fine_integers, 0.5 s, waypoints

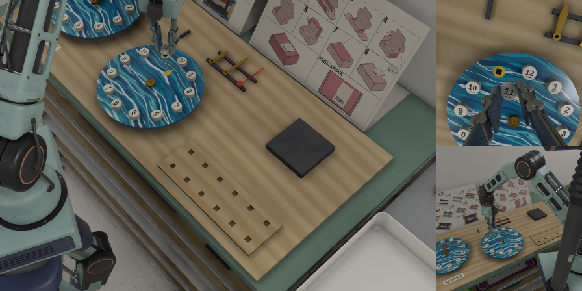R 425 386 109, -1 -1 -100, 79 -62 0, 24. Base. Camera 187 -651 1192, 20 53 -83, 94 -35 0
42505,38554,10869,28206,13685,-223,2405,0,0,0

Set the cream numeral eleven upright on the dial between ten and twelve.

42837,41152,7918,28257,13712,-80,0,11,11,0
